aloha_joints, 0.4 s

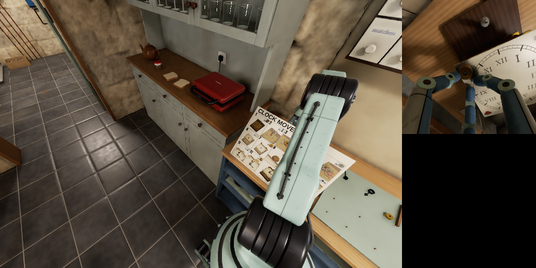R joints 75 56 61 9 61 164, 151 -639 910, 1 0 -100, -45 89 -1, 23, tips 0 -25 147, 12 11 144, -14 11 145. Torso joints 281. Base. Camera 34 158 1529, 51 -42 -75, -64 -77 0
[1.316, 0.976, 1.057, 0.152, 1.072, 2.857, 0.16, 0.000, -0.025, 0.147, 0.012, 0.011, 0.144, -0.014, 0.011, 0.145, 0.281, 0.000, 0.000, 0.000]

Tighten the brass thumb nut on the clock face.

[1.322, 0.969, 1.081, 0.149, 1.071, 2.855, 0.06, 0.000, 0.002, 0.134, 0.013, 0.011, 0.144, -0.014, 0.011, 0.145, 0.281, 0.000, 0.000, 0.000]
